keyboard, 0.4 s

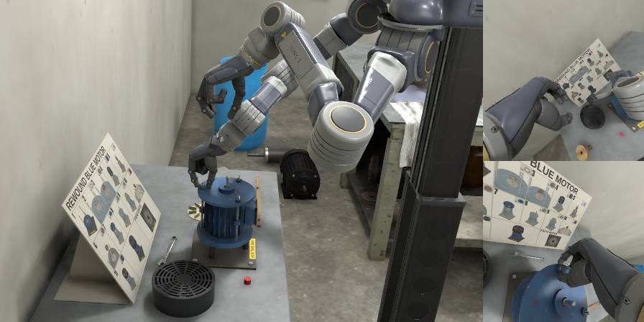R -64 693 1314, 0 100 0, -86 0 52, 6, tips 10 32 125, 22 61 126, 7 45 75, -10 42 67, -22 40 60. L -20 427 1144, -2 100 -1, 98 2 -19, 26, tips 15 -27 124, 24 -67 125, 7 -67 125, -10 -40 66, -21 -39 59. Base. Camera 898, 2 43 90, 100 -5 0

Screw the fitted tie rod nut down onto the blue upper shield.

R> x5 thumb 7 12 -2 index -4 -11 -3
